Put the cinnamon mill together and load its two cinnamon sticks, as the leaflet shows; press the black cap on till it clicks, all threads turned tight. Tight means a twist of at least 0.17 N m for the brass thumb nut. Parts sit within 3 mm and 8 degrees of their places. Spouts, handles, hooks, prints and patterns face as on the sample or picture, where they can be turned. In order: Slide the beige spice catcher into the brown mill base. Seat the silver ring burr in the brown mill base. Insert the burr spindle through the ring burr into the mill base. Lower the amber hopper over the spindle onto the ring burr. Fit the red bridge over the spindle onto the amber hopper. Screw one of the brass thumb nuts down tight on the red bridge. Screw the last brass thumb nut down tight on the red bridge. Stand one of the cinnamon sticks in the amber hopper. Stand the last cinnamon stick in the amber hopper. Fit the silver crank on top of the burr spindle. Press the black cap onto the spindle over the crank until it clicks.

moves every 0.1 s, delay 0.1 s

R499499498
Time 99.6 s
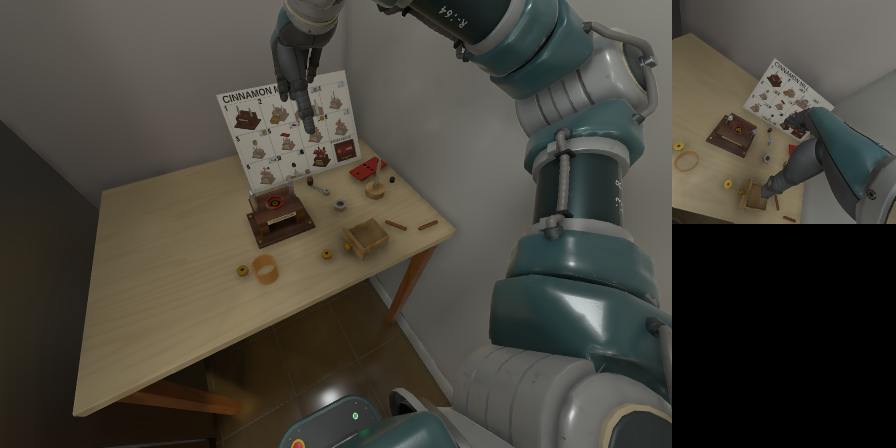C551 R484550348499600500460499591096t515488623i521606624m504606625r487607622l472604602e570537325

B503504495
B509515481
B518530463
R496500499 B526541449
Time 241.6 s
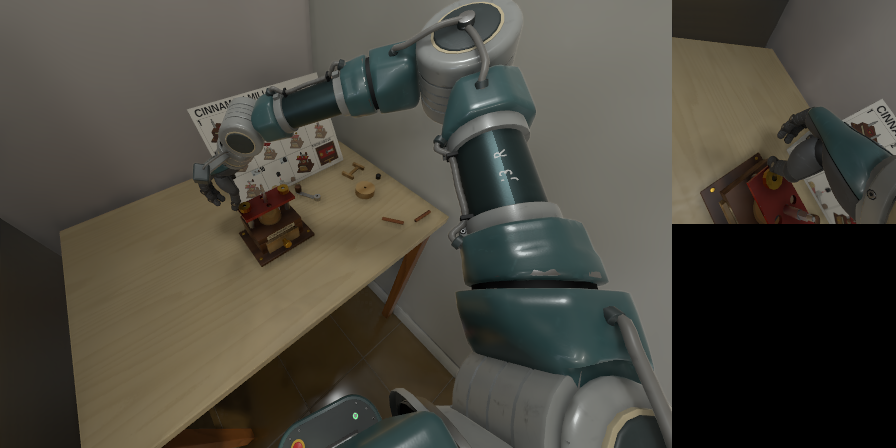C551 R438606353500600500406500535028t519528623i523572625m506572626r490540566l479539559e538531330

R520500498t494496501e516498499
R517501489t497492501
R508500481t500490501
R499500479t503492501
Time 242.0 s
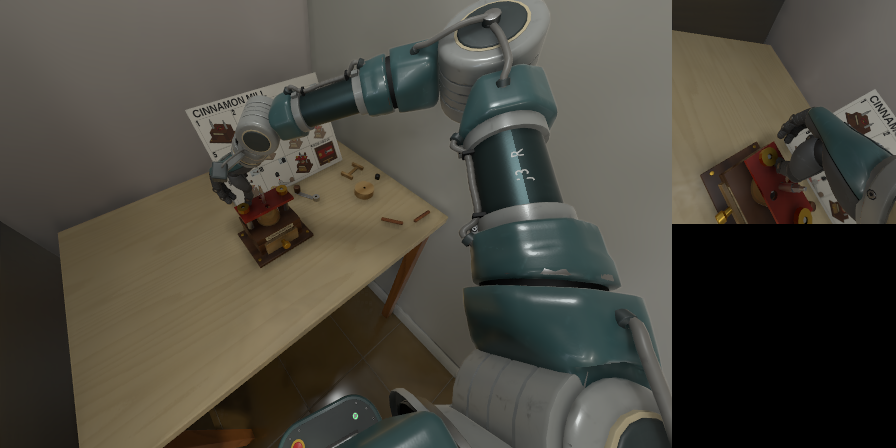C551 R443606351500600500406500535033t509523624i523572625m506572626r490540566l479539559e542530329

R488499482t506496501
R482500489t507500501
R481500500t506505500
R484500510t502508500
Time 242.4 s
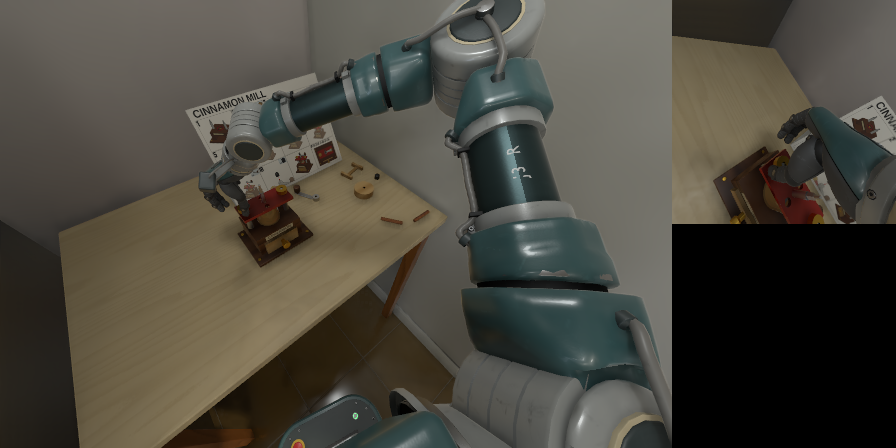C551 R438606347500600500406500535042t518514625i523572625m506572626r490540566l479539559e538529329

R493500516t499509499e494508503
R503500518t496508499e503506502
R513501514t493504499
R519500506t493499500
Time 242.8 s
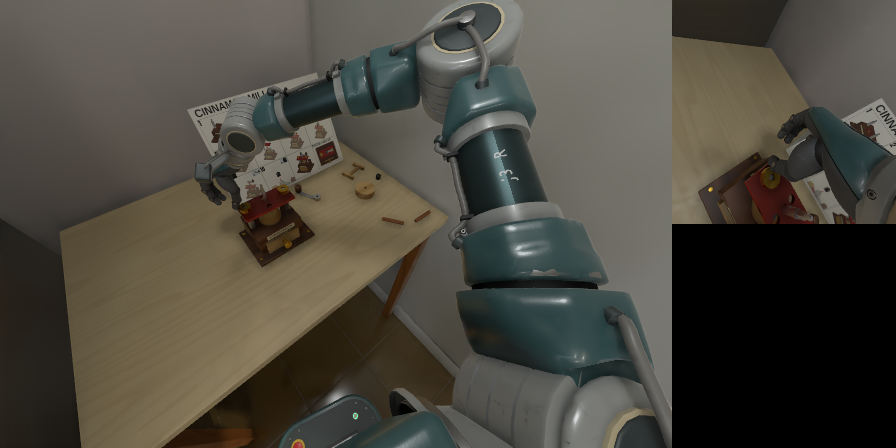C551 R437606353500600500406500535029t520528624i523572625m506572626r490540566l479539559e537531330

R519501494t494494501
R515501486t497491502
R505501480t500490502
R497500479t504493501
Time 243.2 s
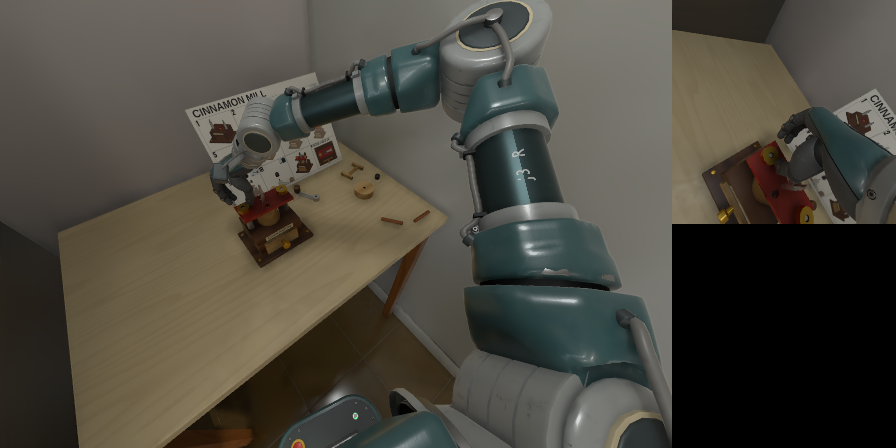C551 R444606351500600500406499535033t509524624i523572625m506572626r490540566l479539559e542530329

R499499482t507497500
R505499489t508501500
R510500499500497500500t505503500
R509501505500491500500t501503500
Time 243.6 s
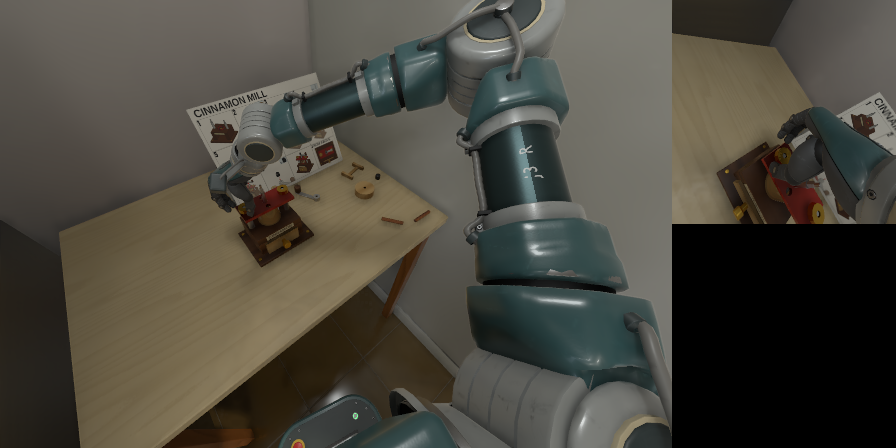C551 R445606347500600500406499533038t516519625i523572625m506572626r490540566l479539559e545529329

R505501504500480500500t499503500e514533509
R500500501500471500500e513549512
R499500499500464500500e506558512
R500501500500460500500
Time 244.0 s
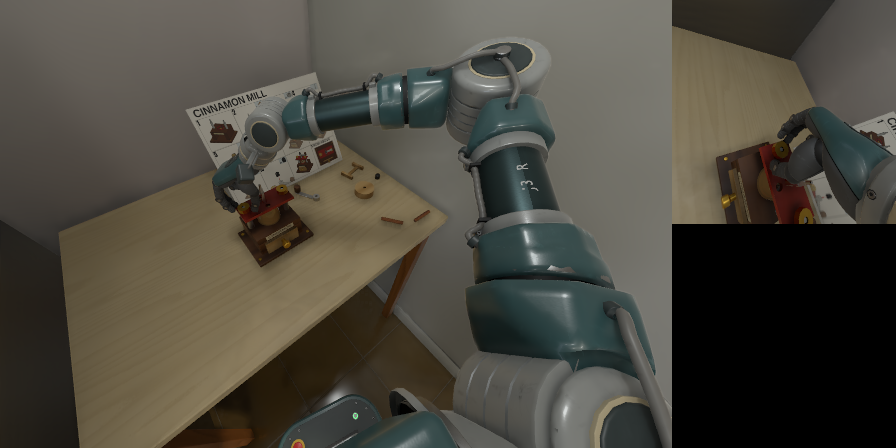C551 R446606348500600500400500505035t515522625i523572625m506572626r490540566l479539559e549539332

R500501499500460500500
R499500498500470501500
R499499498500482500500
hold
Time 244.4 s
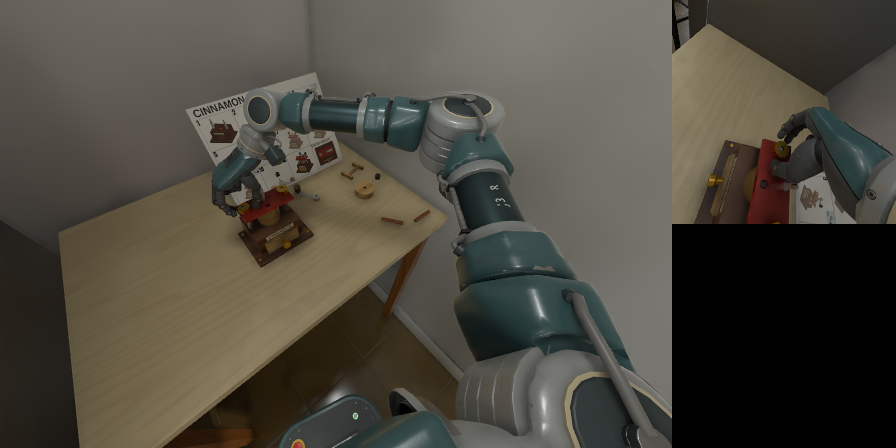C551 R447607348499600500410499457035t515522625i523572625m506572626r490540566l479539559e544555334

R500499499501498500500
hold
hold
R499501499t500504500i500496500m500495500
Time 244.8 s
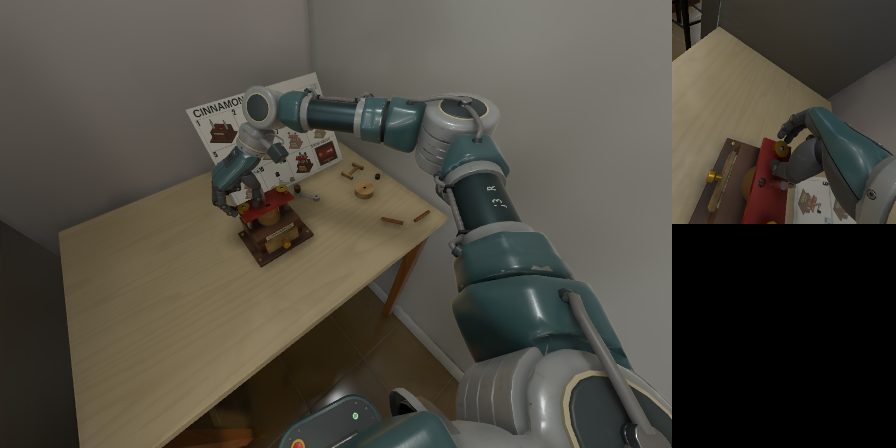C551 R447607349499600500411499455035t515522625i523572625m506572626r490540566l479539559e543555334

Rt500505500i500495500m500494500
R499500499t500505500i500495500m500494500
Rt500505500i500495500m500494500
Rt500505500i500495500m500498499
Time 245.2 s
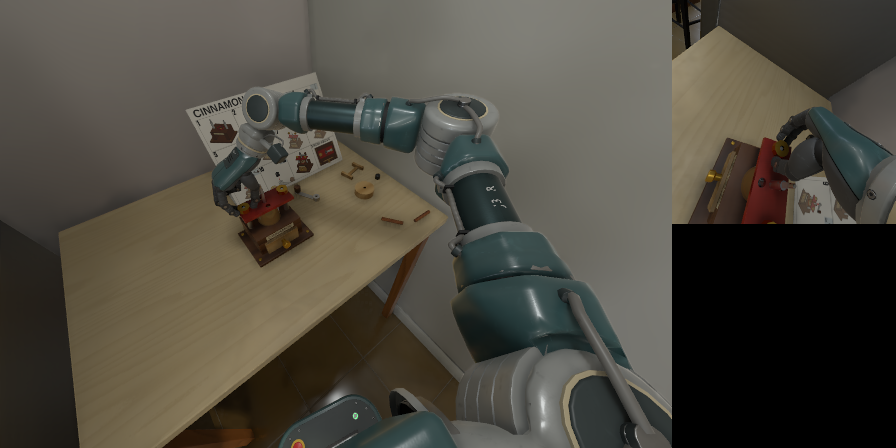C551 R447607349499600500411499455023t515528625i523566626m506565626r490540566l479539559e543555334

R500500499500502500500t500501500i500499500m500498499
R500500499500507500500t501512496i499494498m499493497r500501499l500500499
R500499499500514500500t502522492i499490496m499488495r500500497l501500497
R500499498500522500500t502522492i499489496
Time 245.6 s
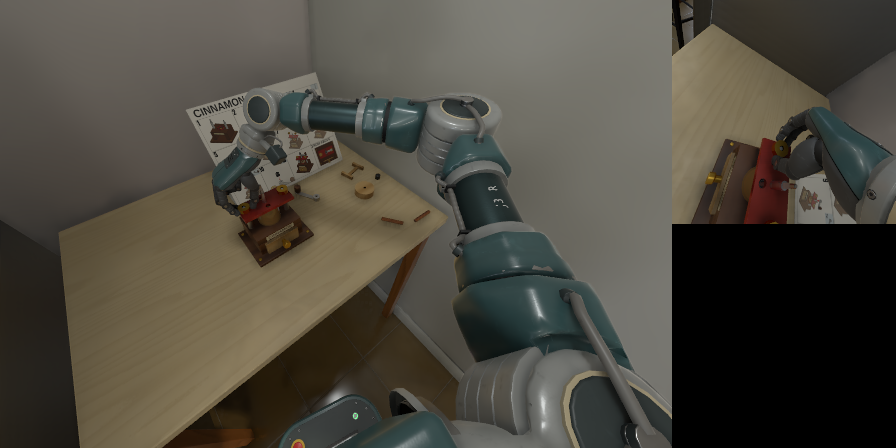C551 R447607349499600500408499461020t515530624i524565625m506564625r490540565l479539559e544555334

R500499498500528500500i498488496m500488495r500500497l501500497
R500499498500530500500r500500497e512477496
R500499498500531500500t503522492m500487495r500500497l500500498
R500499498500531500500t504523492r500500497l500500498
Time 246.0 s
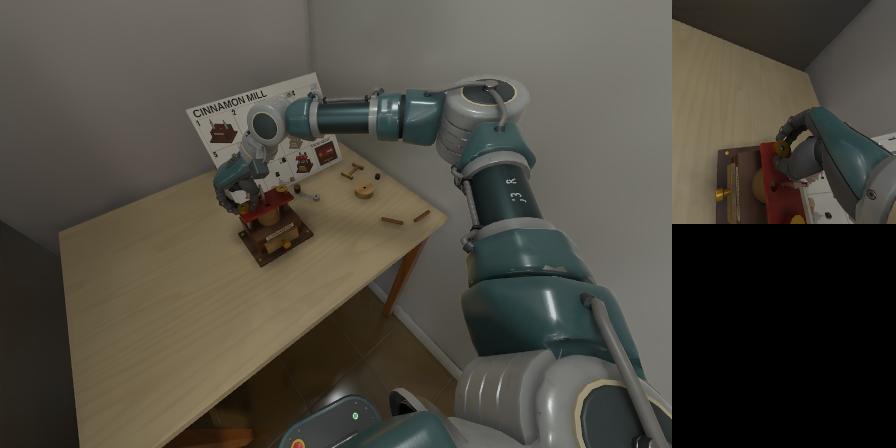C551 R447607349499600500400499498019t514530624i524564625m506564625r490540561l479539555e549550333

R500499498500531500500t506526490i498487496m499485494r500500497l500501498
R499499498500531500500t508529488i497485495m499483492l500501498
R499499498500532500500t509530488m499482492r499501498l500501498
R499499499500532499500
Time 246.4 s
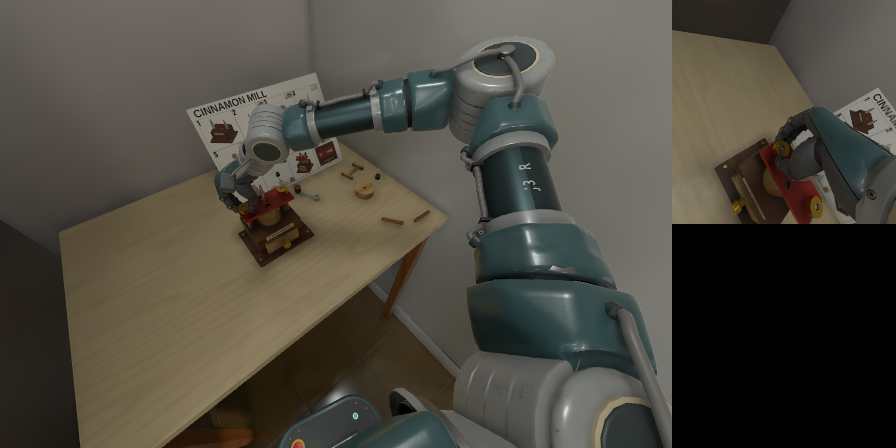C551 R446607348499600500411499545018t510531624i524562625m507564626r490540558l479540552e548537331

R500499499500531499500t512530487r500501499l500501499
R500499499500526500500
R499499497500519501500t514531487r500502499l500501499
R499499496500511500500t514530487i497484494m498485493
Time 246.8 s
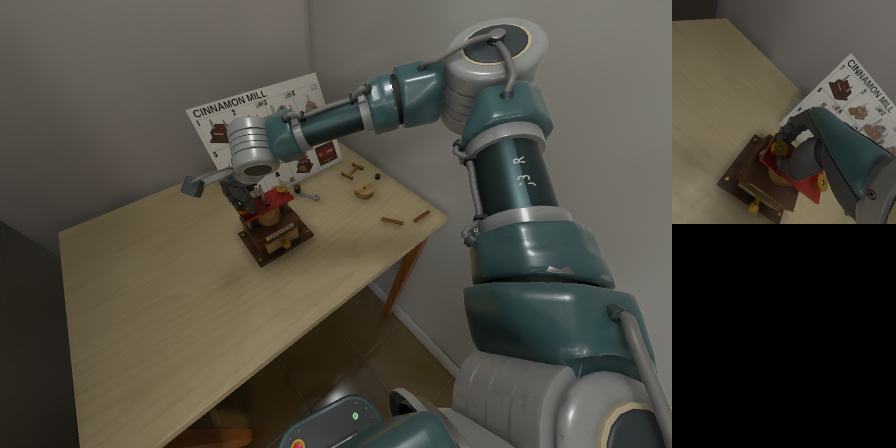C551 R447607349499600501432499573016t509531623i524564625m507562625r490541557l478541551e544535331

hold
Rt515530487
hold
Rt512523492i498487496m500489496
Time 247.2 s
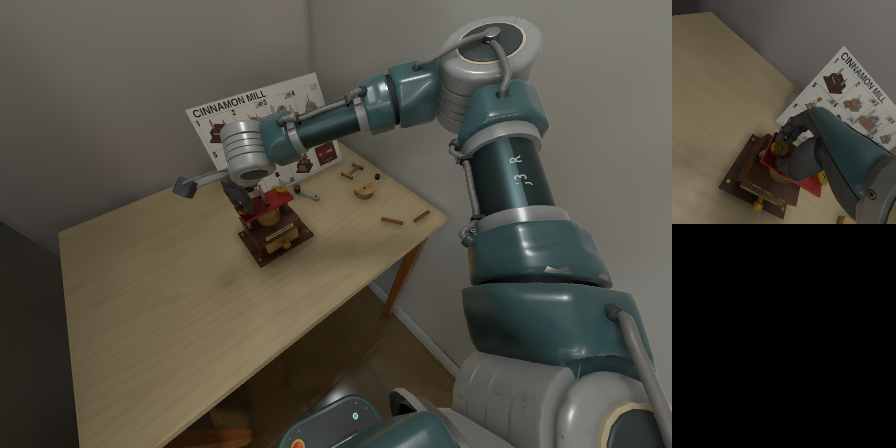C551 R447607348499600501434499575016t510532623i524564625m506561625r490543556l478542551e543535331

R498498497t504508498i499495499m500496499
Rt499500500i500501500m500501500
R498499496499499500500t499499500
R498500497499497500500t500499500i500502500m500502500
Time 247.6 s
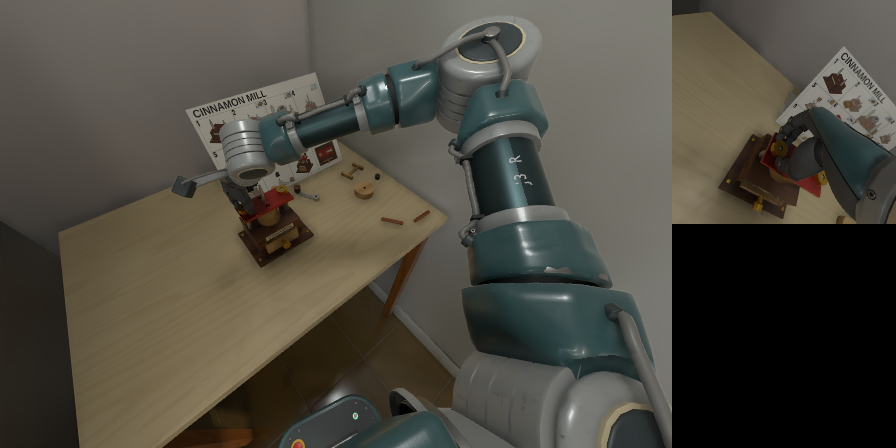C551 R447607348499600501434499576020t509530624i524565626m506563626r490543556l478542551e543535331

R499500497500490500500t501498500i500502500
R499500498500481499500t502494500i500505500m500506499r500499501l500499501e509503500
R500500498500472500500t505492500i500506500m500508499r500497503
R500500499500466500500t504494500i500503500m500508499r500498506l501498505
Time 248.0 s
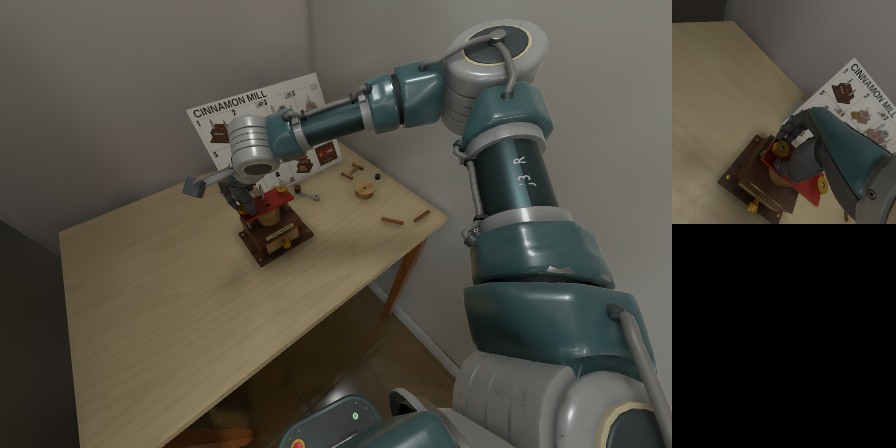C551 R446607348500600500418500557032t511524624i524571625m506570625r490541557l478541552e546536331

R501500500500464500500t503498500m500503500l501499504
R499499500500464500500r500500503e508527505
R499499500500467500500t501500501m500498501r500500502l501499503
R500500499500471501500r500500502
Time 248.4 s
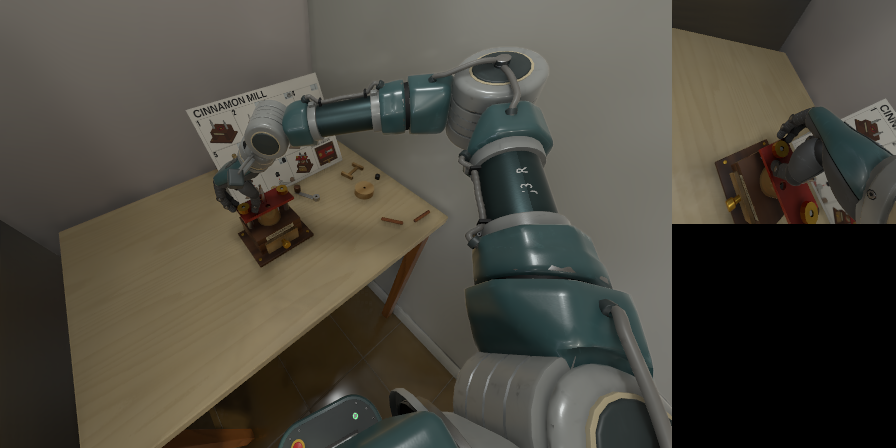C551 R446607349500600500401500512036t514521624i524571625m506573625r490540563l479539556e550545332

R500499499500480501500m500499500r500500502l500499502
R500500498500490500500r500500502l500500502
Rr500500502
hold
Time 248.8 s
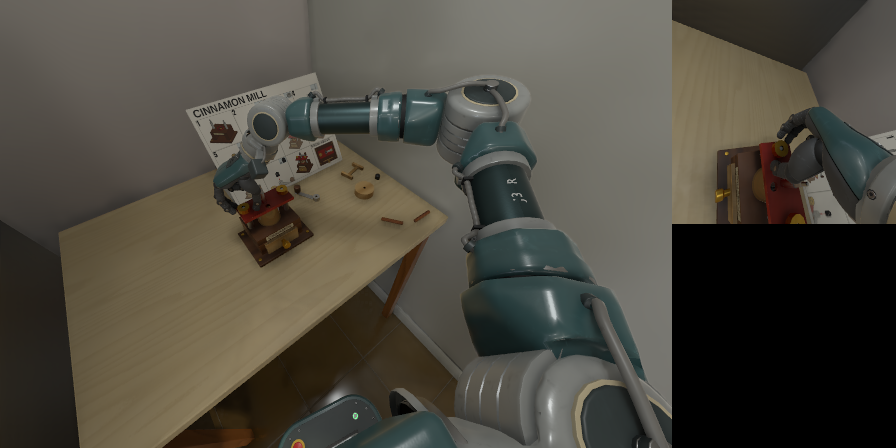C551 R447607349499600500400499494035t514521625i524571625m506571625r490540565l479539559e550549333

hold
Rt501506500i499494500m500495500
hold
Rt500506500i500494500m500495500
Rt500505500i500494500m500495500
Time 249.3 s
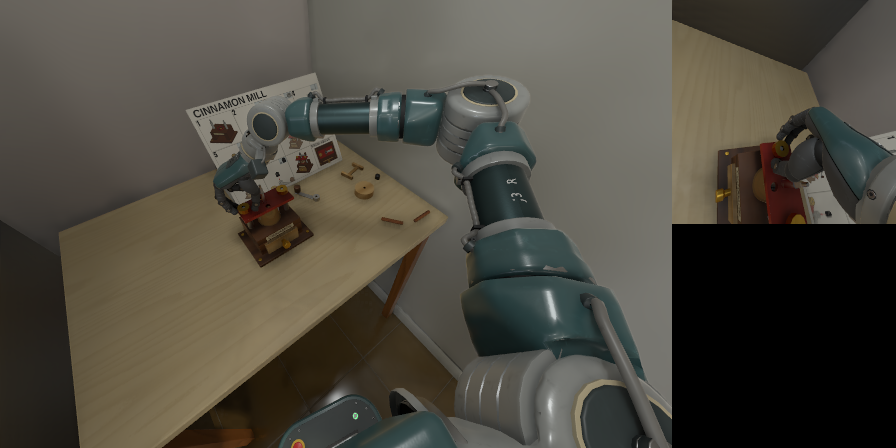C551 R447607349499600500400499494026t515526625i524566626m506567625r490540566l479539559e549549333

Rt500505500i500499500m500495500
Rt500501499i500498499m500499499
Rt501513496i499492497m500495497r500500499l500500499
Rt502522492i498487496m500490495r500500497l500500497
R500499499500501500500t502523492i498487496l501500497
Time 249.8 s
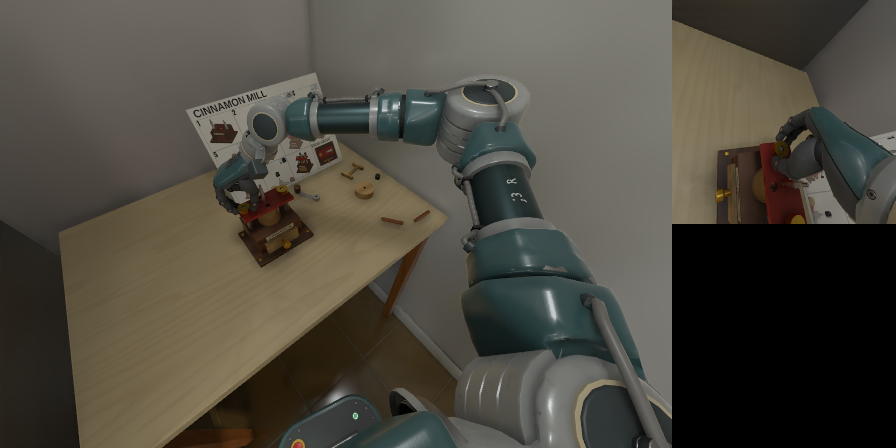C551 R447607349499600500400499494021t515529624i524564625m506565625r490540566l479539559e550549333

R500499499500502500500r500500497l501501497
R499499499501506500500m499490496r500500497l501501497
R499499499501511500500t503521493r500500497
R499499499500517500500r500500497l500500498
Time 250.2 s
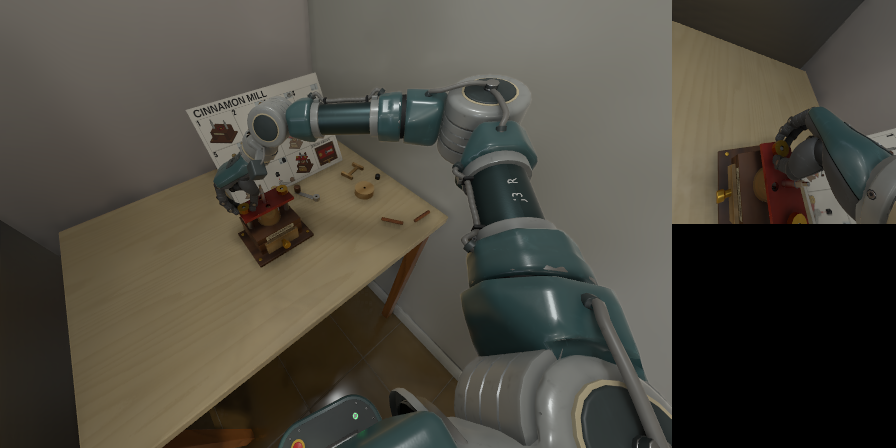C551 R447607348499600500400499500019t514530624i525563625m506564625r490540561l479540555e550548333

R499499499500522500500t505525491i497487496m500488496r500500497l500500498
R500499499500525500500t507528489i497486495m500487495
R499499498500525500500t508530487i496484494m500485494r500501498l500501499
R499499498500525500500i497483494m499486494l500501499
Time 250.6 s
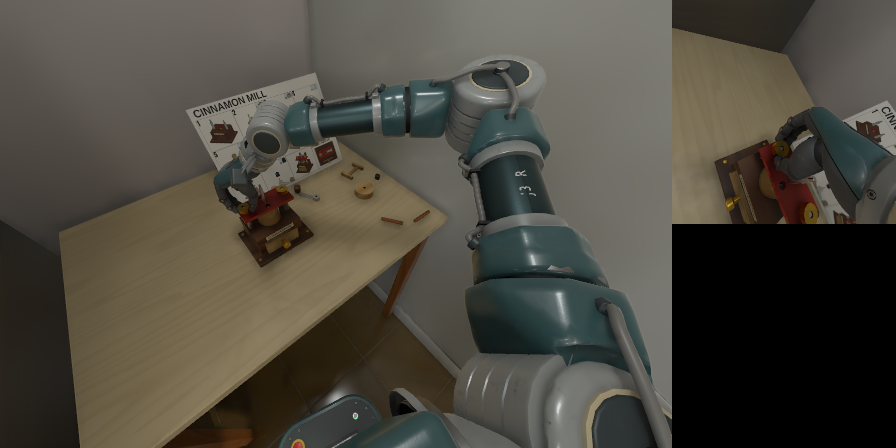C551 R447607349499600500403499525018t511531624i525564625m506563625r491540558l479540552e550543332

R499499498500526499500t511530488i497483494
R499499498500526499500t513529488r499501499l500501499
R499499498500525500500
R499499498500521500500t515530487r499501499e489492499
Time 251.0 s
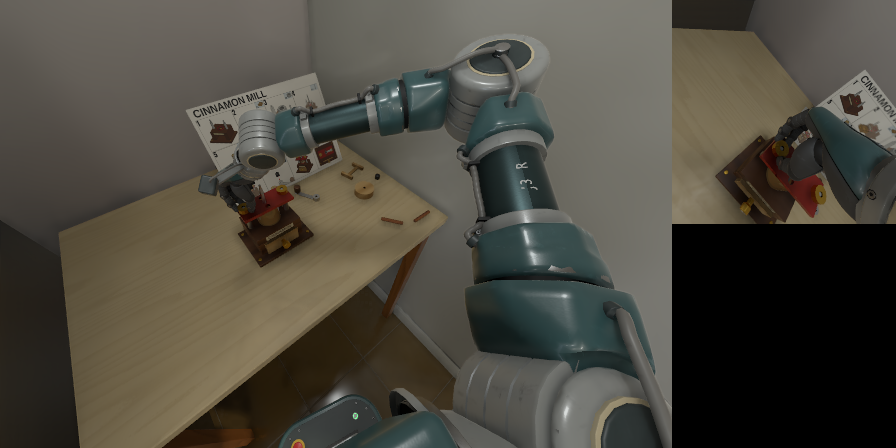C551 R446607348500600500418500557017t509531623i525562625m505564625r490541557l479541551e547538331

R499499498500516500500
hold
R499499499500504500500t516530487i495484494m500486493r500502499
hold
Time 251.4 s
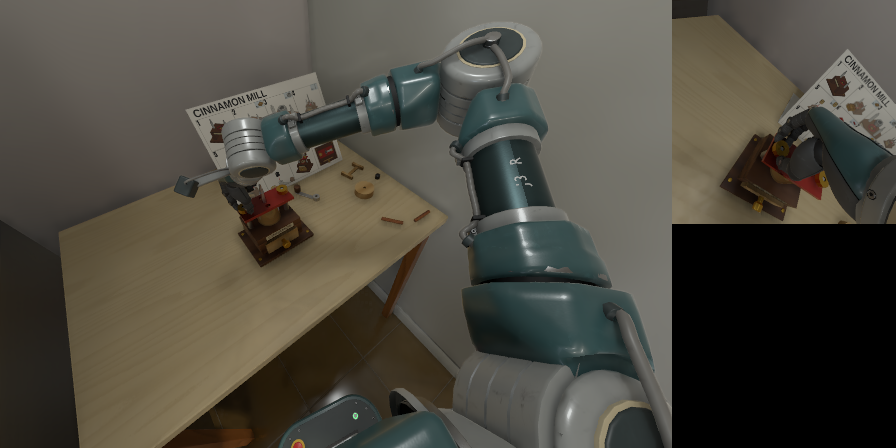C551 R446607348499600500432499573016t509532623i526562625m505563625r490542556l478542551e544536331

hold
Rt512523491i497486495m500491496
R498498497500500499500t504508498i499495498m500497499
R499499498500499499500t499500500i501500500m500501500r500499500
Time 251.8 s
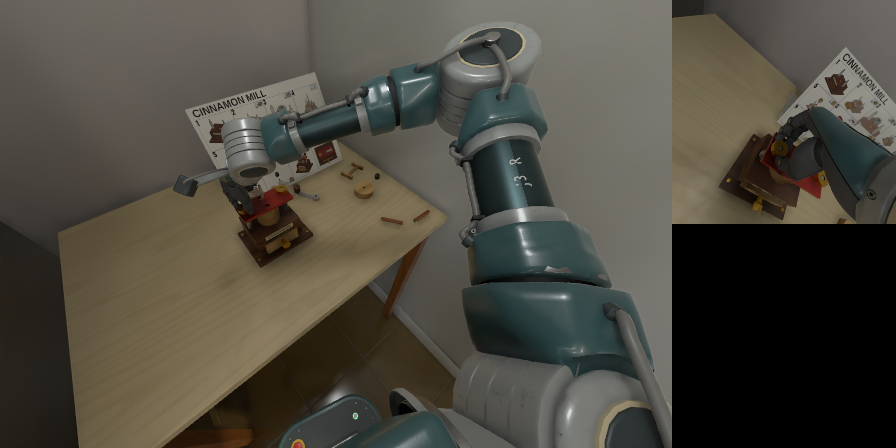C551 R446607348499600500433499574016t510531623i525563626m505561624r490543556l478542551e543536331

R499500498500496500500t500499500i500501500m500502500
R499500498500487500500t501499500i500502500m500502500
R499500498500477500500t501498500i500502500m500502500
R500500499500470500500t502494500i500505500m500506500r500500501l500499501
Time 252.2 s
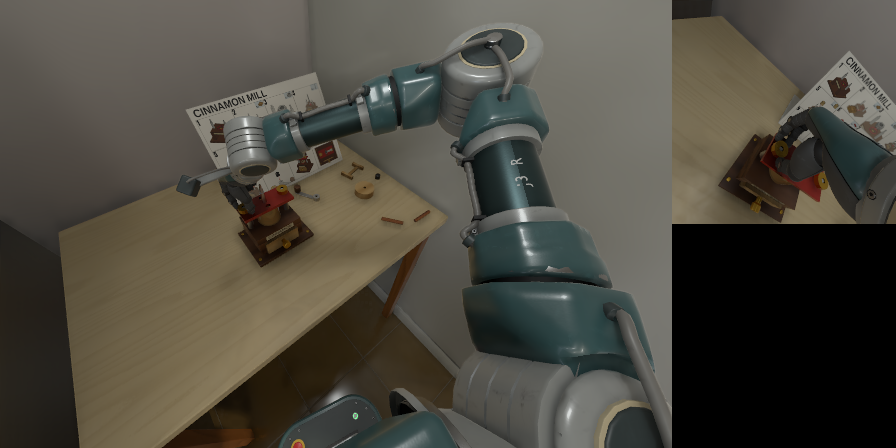C551 R446607348500600500427500569021t509529624i525565626m505564624r490542556l478542551e545536331

R500500499500466500500t504492500i499506500m501510501r500499502l501497503
R500499499500466501500t504494501m501507501r500499506l500498505
R500499499500468501500t503498501i499502500m501502501r500499504
R500499499500475501500t502500500l500500502e502516503
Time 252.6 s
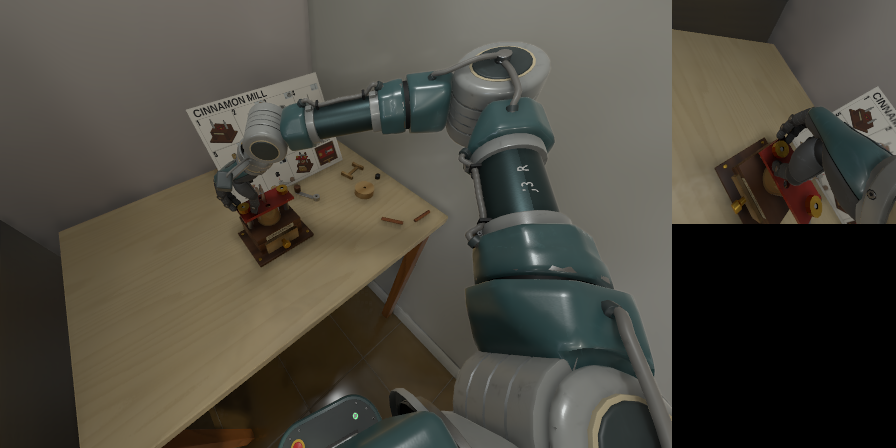C551 R446607348500600500405500531036t513521624i525571626m506573625r490541559l479539554e550541332

R499500499501486500500r500498503l501500502
Rr500498503
Rr500499503
Rl500500502
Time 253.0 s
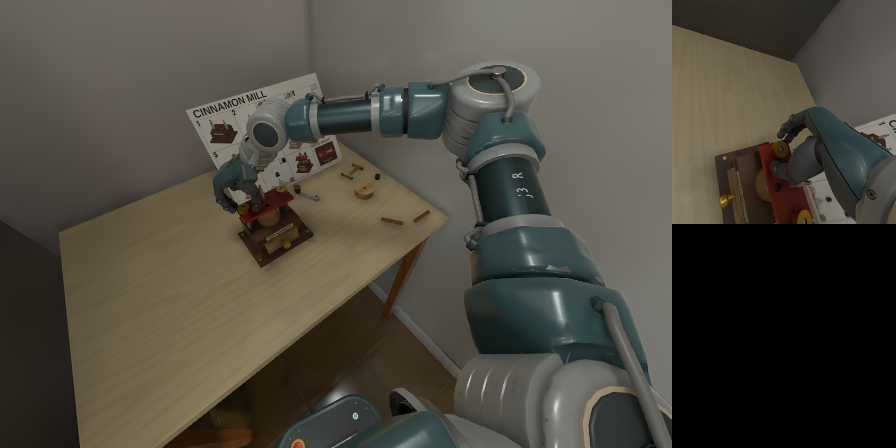C551 R446607349499600501400499508036t514521624i524572626m506572625r490539563l479539557e550545332

Rt500504500i500494500m500495500r500501502l500500502
hold
Rt500504501i500494500m500495500
Rt500503501i500494500m500495500
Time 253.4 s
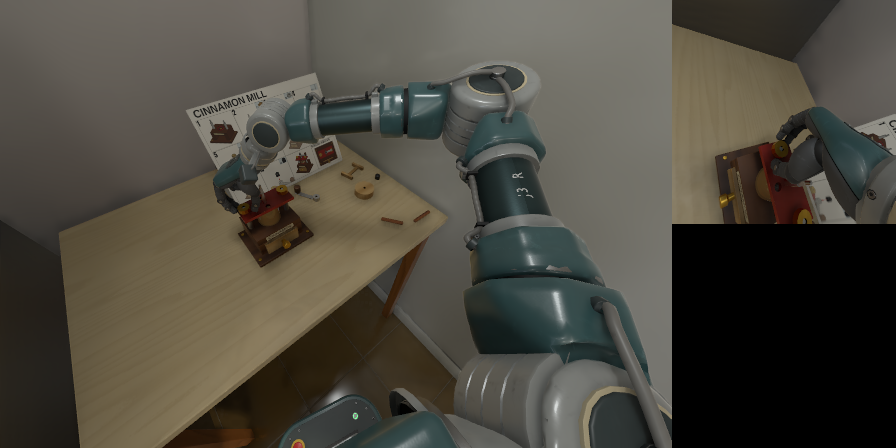C551 R446607349499600501400499508028t515525624i524566626m506568626r490540566l479539559e550545332

Rt500504500i500496500m500495500
Rt500506500i499499500m500494500
Rt501505499i499495499m500498499
R501500498500501500500t502517495i498489497m500493496r500501498l500500498
Rt503524491i498485495m499489494r500500497l501500497
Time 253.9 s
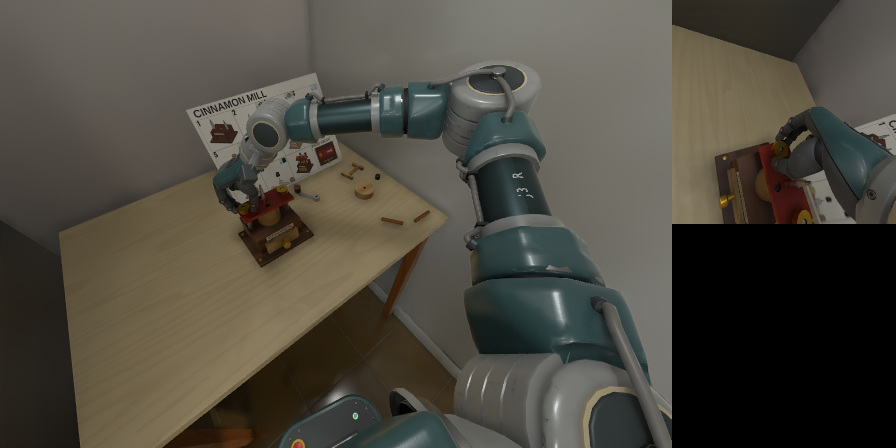C551 R446607349499600501400499508021t515528625i524564626m506564626r490540566l479539559e550545332

Rt503524491i498485495m499488495r500500497
R500500498500503500500t504526490i497483494m499487494r500500497l501501497
R499499499500508500500t503521493i497486495m500489496r500500497
R499499498500514499500r500500497l500500498
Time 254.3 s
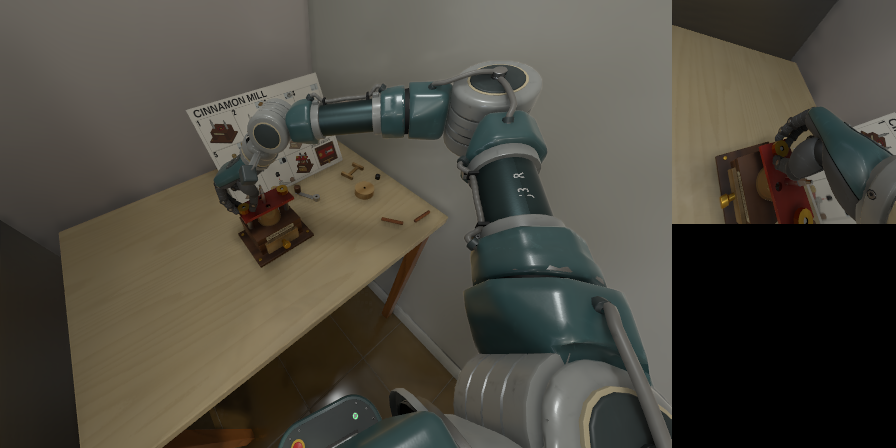C551 R447607349499600500401499510018t514530624i525564626m505563625r490540562l479539556e550545332

R499499498500519499500t504521493i497485495r500500497l500500498
R500499498500523500500l500500498
R500499498501525500500t507524491i497485495m500488495r500501497l500501498
R500499499501526500500t509527490i496484494m500486494e490485497
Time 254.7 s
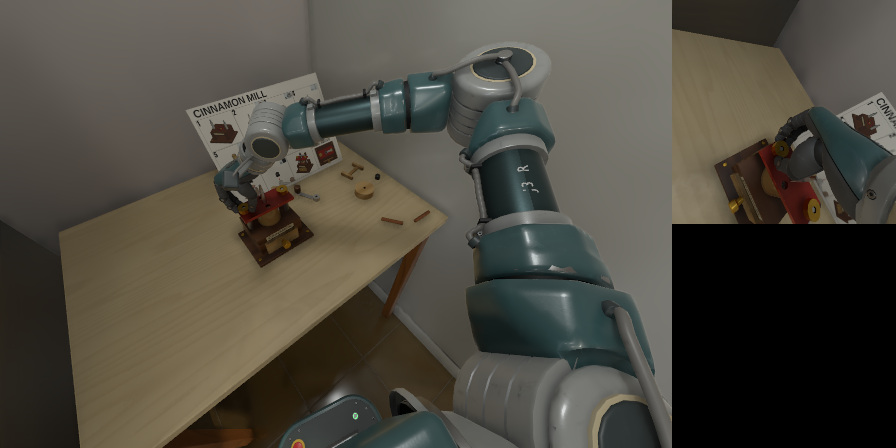C551 R447607348499600500408499538018t511530624i525563626m506563625r490540559l479540553e549538331

R499499499500526500500t510530487i496482493m500484492l500501499
R500499500500524500500r499501499l500501499
R500499499500520500500
R500499500500514500500t513530488i496484494m498483492r500502499
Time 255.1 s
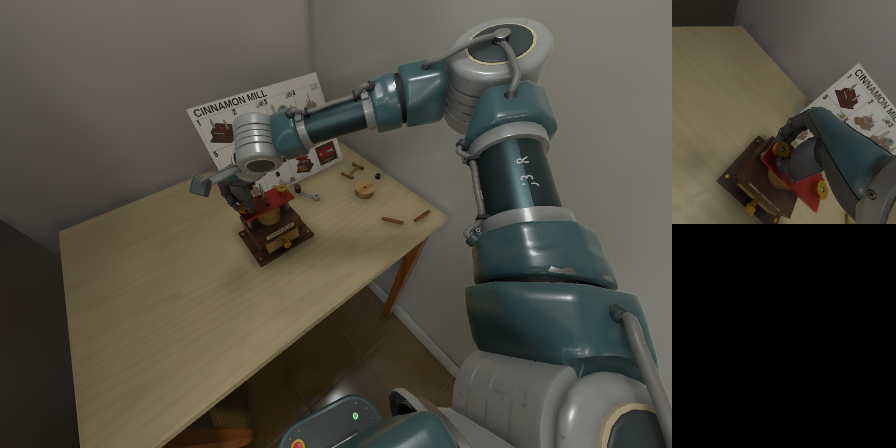C551 R446607348499600500423499564017t509531623i525561625m507564625r490541557l478541551e546535331

Rt515530488
R501499500t517530488
hold
Rt518531487
Rt511518495i498491497m499490496
R501498500500501499500t501502500i500499500m500499500
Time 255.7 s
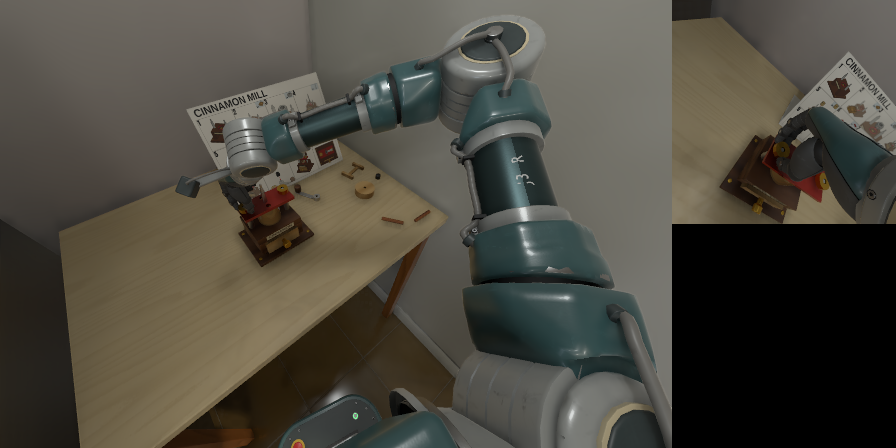C551 R446607348499600500430499572017t508530623i524560625m507564625r490543556l478542551e544535331

Rt499499500i500501500m500501500
R501500500500500499500t500499500i499501500m500501500
R500500499500494500500t500499499i499501499m500502499
R500500498500483500500t500498499i499501499m500503499e508502500
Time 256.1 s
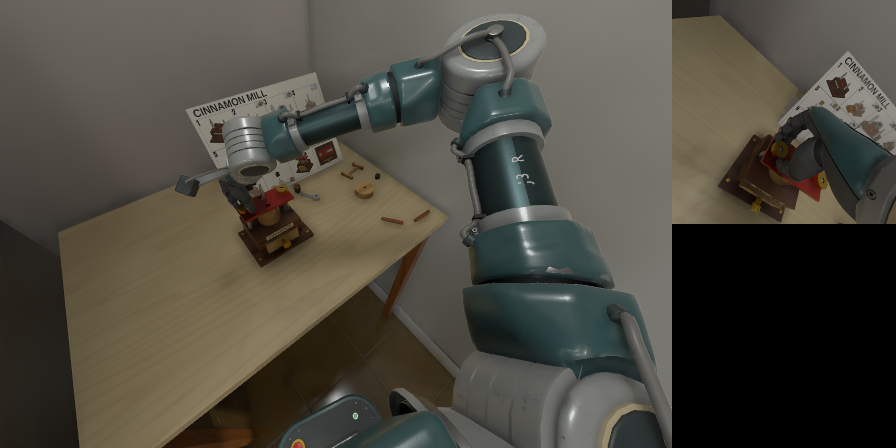C551 R446607349500600501430499571022t507529624i525564626m507566626r490543556l478542551e544534331

R500500498499474500500t503493500i499508499m500507500r500499502l500499501
R500500499500468500500t505493501i499509499m499505500r500498506l501498505
R499500499500466500500t506496501i499507500r500499505l500499504
R499499499500466500500i500502501r500499502l500499503
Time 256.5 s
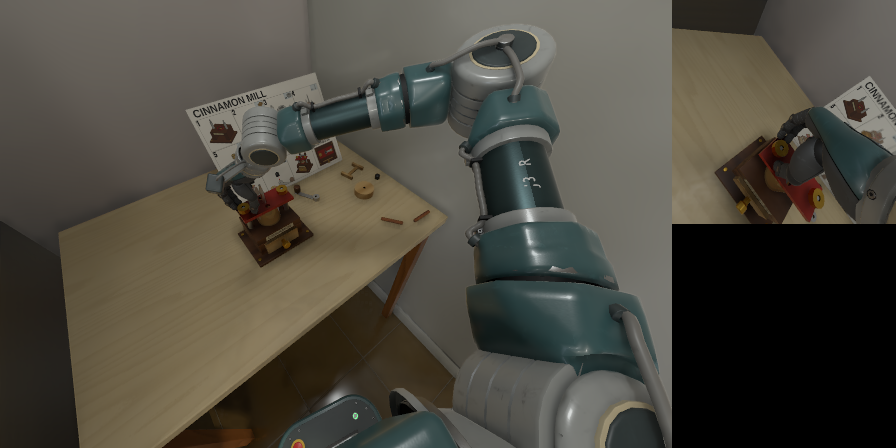C551 R446607349500600500409500541035t511522624i524572625m507572625r490541560l479540554e548536331

R499499499500469501500i500499500r500500502l500500502
R499499498500478501500t502500500i500498500
R500500498l500500502
R500499498500497500500r499500502
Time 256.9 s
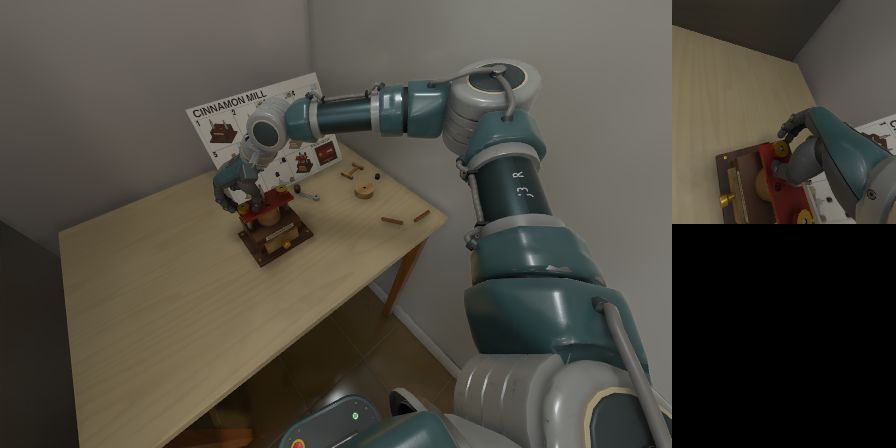C551 R446607349499600500400499506036t514522624i524572625m506572625r490541562l478540557e550545332

Rl500500502
Rr500500502
Rm500499500r500499502l501500502
R499500499t500504500i500496500m500495500
hold
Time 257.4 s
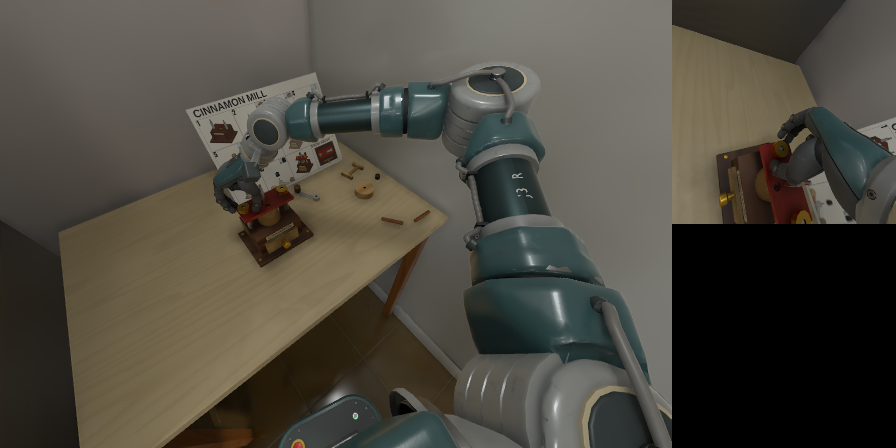C551 R447607349499600500400499505035t515522624i524572625m506572625r490541565l478539560e550546333

Ri500496500m500495500
Rt500503500i500496500m500495500
Ri500496500m500495500
Rt500503500i500495500m500495500
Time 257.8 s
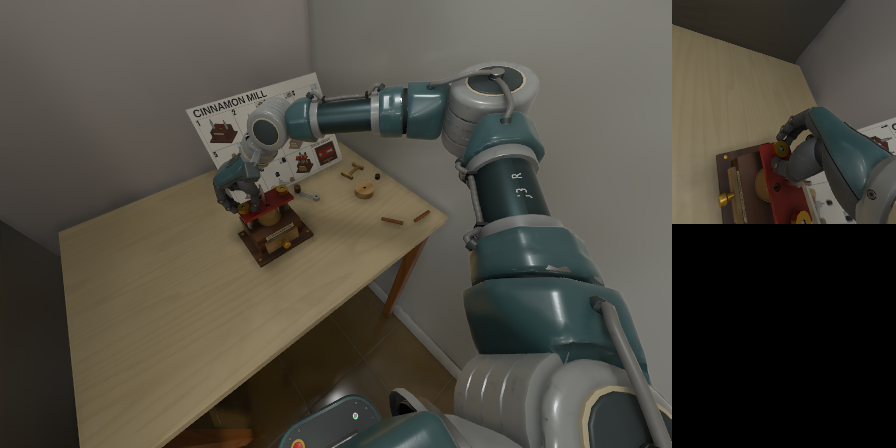C551 R446607349499600500400499505023t515527624i524565625m506564626r490540566l479539560e550546333

R500500498501501500500t500503500i500501500m500501500
Rt500507499i499497499m500496498l500500499
Rt502519494i499491497m500490496r500500497l500500497
Rt503528489i498484495m499484493
R499500499500504499500t504528489i498484495m499484493r500500497l501500497
